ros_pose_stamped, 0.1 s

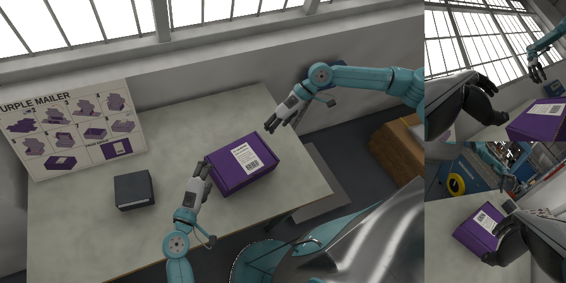R 481 -155 169, 1 4 -100, 2 100 4, 49, tips 15 15 125, 21 79 125, 4 79 125. L 437 165 186, 40 -72 -57, -56 30 -77, 50, tips 15 -15 124, 21 -80 125, 4 -79 125. Base. Camera 196 343 881, 42 -31 -85, -53 -85 5
right_pose: {position: {x: 0.4808, y: -0.1546, z: 0.1688}, orientation: {x: 0.011, y: 1.000, z: 0.019, w: 0.003}}
right_gripper: {position: 0.0488}
right_thumb: {thumb_x: 0.0154, thumb_y: 0.0151, thumb_z: 0.1247}
right_index: {index_x: 0.0208, index_y: 0.0788, index_z: 0.1254}
right_middle: {middle_x: 0.0038, middle_y: 0.0790, middle_z: 0.1251}
left_pose: {position: {x: 0.4369, y: 0.1650, z: 0.1860}, orientation: {x: -0.371, y: 0.804, z: -0.463, w: 0.034}}
left_gripper: {position: 0.0498}
left_thumb: {thumb_x: 0.0150, thumb_y: -0.0146, thumb_z: 0.1242}
left_index: {index_x: 0.0209, index_y: -0.0795, index_z: 0.1250}
left_middle: {middle_x: 0.0037, middle_y: -0.0793, middle_z: 0.1249}
base: {forward: 0.0000, left: 0.0000, turn_left: 0.000}

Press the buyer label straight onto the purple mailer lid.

right_pose: {position: {x: 0.4739, y: -0.1927, z: 0.1779}, orientation: {x: 0.010, y: 1.000, z: 0.017, w: 0.000}}
right_gripper: {position: 0.0501}
right_thumb: {thumb_x: 0.0155, thumb_y: 0.0138, thumb_z: 0.1247}
right_index: {index_x: 0.0207, index_y: 0.0792, index_z: 0.1253}
right_middle: {middle_x: 0.0039, middle_y: 0.0791, middle_z: 0.1258}
left_pose: {position: {x: 0.4370, y: 0.1650, z: 0.1856}, orientation: {x: -0.371, y: 0.804, z: -0.463, w: 0.034}}
left_gripper: {position: 0.0500}
left_thumb: {thumb_x: 0.0151, thumb_y: -0.0153, thumb_z: 0.1242}
left_index: {index_x: 0.0208, index_y: -0.0796, index_z: 0.1250}
left_middle: {middle_x: 0.0037, middle_y: -0.0794, middle_z: 0.1248}
base: {forward: 0.0001, left: -0.0001, turn_left: 0.000}
